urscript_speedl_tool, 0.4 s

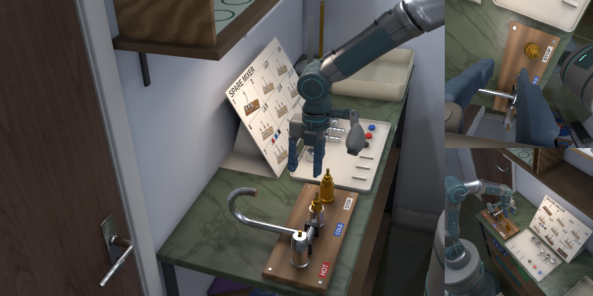R 174 785 1069, 0 100 -1, 92 -1 -40, 46. Base. Camera 924, -4 55 84, 100 8 0

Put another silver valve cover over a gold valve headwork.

speedl(in_tool([0.237, -0.050, 0.026, 0.00, 0.00, 0.00]), a=5)
rq_move(125)
set_base([0.000, 0.000, 0.000])
